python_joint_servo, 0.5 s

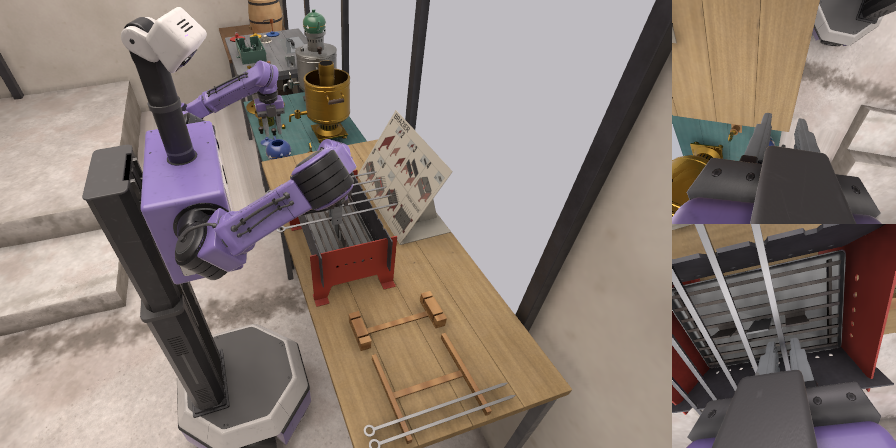R joints 127 16 57 110 -40 -72 96, 410 -17 195, 0 0 -100, -1 -100 0, 20. L joints 138 114 61 125 -35 -149 -16, 324 473 232, 0 0 -100, -100 1 0, 35. Torso joints 737. Base. Camera 163 -889 991, 20 71 -67, 95 -30 -3
right.servo_j([2.216, 0.276, 0.988, 1.914, -0.695, -1.257, 1.675])
right.gripper.move(0.020)
left.servo_j([2.408, 1.991, 1.063, 2.176, -0.612, -2.596, -0.275])
left.gripper.move(0.035)
torso.move(0.737)
base.move(0.000, 0.000, 0.000)

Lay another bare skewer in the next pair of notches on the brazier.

right.servo_j([2.249, 0.290, 1.005, 1.913, -0.648, -1.295, 1.670])
right.gripper.move(0.021)
left.servo_j([2.407, 1.992, 1.065, 2.177, -0.611, -2.597, -0.274])
